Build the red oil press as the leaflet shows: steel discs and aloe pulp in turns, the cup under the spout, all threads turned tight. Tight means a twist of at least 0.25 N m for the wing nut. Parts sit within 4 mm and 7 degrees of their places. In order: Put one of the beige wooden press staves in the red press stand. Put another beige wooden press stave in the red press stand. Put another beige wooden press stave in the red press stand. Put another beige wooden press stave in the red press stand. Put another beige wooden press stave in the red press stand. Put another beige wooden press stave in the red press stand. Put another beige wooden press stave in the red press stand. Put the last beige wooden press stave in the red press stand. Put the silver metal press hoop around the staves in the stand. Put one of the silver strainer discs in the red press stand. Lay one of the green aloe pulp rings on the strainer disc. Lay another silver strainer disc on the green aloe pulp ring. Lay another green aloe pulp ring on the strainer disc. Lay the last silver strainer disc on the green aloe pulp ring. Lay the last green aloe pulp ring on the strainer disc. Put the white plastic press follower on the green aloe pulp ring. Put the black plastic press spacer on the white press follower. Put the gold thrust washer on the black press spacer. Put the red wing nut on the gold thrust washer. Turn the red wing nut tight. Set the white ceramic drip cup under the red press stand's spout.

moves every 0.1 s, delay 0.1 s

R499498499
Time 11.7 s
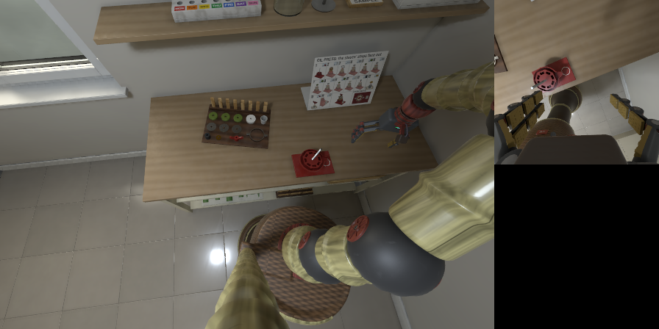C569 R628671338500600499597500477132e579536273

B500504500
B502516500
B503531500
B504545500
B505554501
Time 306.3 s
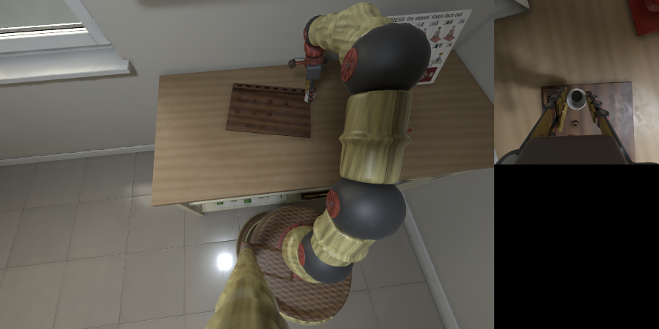C569 R577666397521598495498495400040e557552306

R531475477494468506500
R531478477494468506500
R531477478495468506500
R531476478495468506500
R531476477496468505500
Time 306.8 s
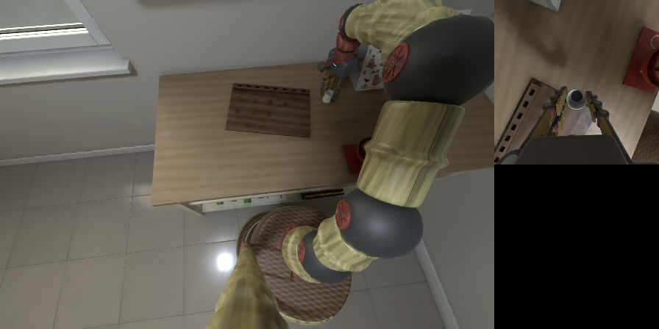C569 R592655386512599495553490416040e564544295

R531477477496468505500
R531477477497467505500
R531477477497467506500
R531477477498467506500
R532477478499468505500
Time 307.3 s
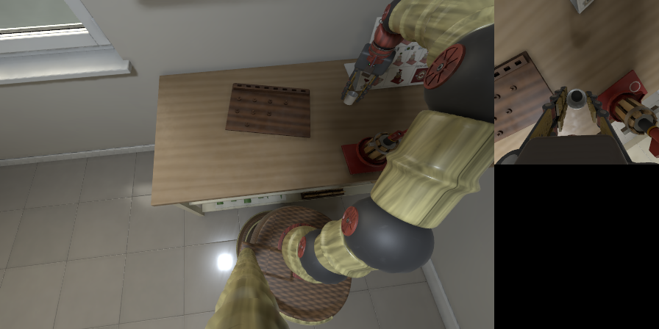C569 R606645376505600496589494455040e569539287

R531478477499468505500
R530479477499467505500
R530481477500467505500
R531483477501467505500
R530484477501467506500
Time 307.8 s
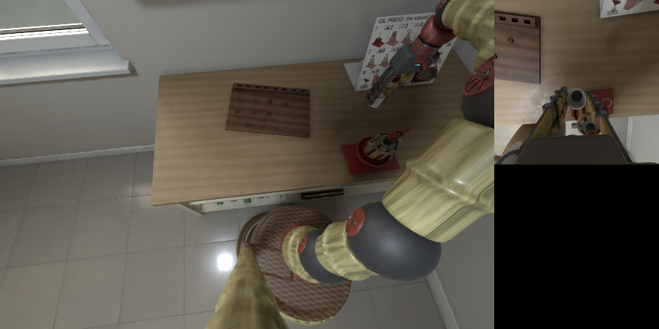C569 R623634364496600496598504517040e576536279

R530487477501467505500
R530490478502468505500
R530492478503468505500
R530493477504467505500
R529496477504467505500
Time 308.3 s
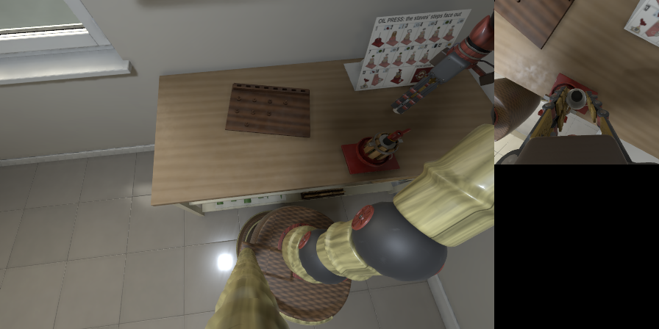C569 R639630353488599497572511569040e583537276

R529499477504468505500
R529503477505468505500
R529506478506468505500
R528512477506468505500
R528518477506469505500
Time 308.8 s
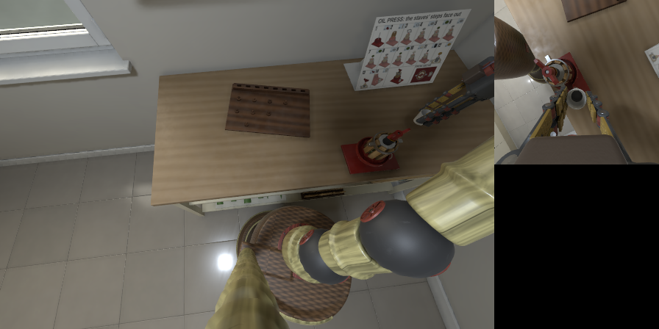C569 R653632343480598497527509596040e591539275

R524529480506473504500
R518537485505479503500
R510541490503486501500
R504540495502493500500
R500537497
